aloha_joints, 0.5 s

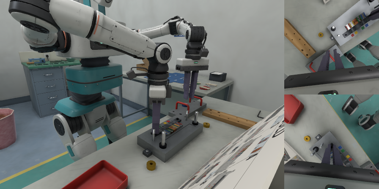R joints 102 26 -114 94 -80 71 35, 474 -112 57, 0 0 -100, -50 87 0, 9. L joints 107 26 -111 87 106 -78 17, 507 125 119, 0 0 -100, -64 -77 0, 18. Torso joints 315. Base. Camera 699 -528 344, -53 78 -32, 82 57 1
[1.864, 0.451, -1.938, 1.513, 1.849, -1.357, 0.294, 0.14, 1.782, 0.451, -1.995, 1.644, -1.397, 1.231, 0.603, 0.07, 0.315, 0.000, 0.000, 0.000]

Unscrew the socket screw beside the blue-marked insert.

[1.863, 0.451, -1.939, 1.514, 1.848, -1.355, 0.294, 0.14, 1.737, 0.471, -1.935, 1.644, -1.437, 1.271, -0.489, 0.00, 0.316, 0.000, 0.000, 0.000]
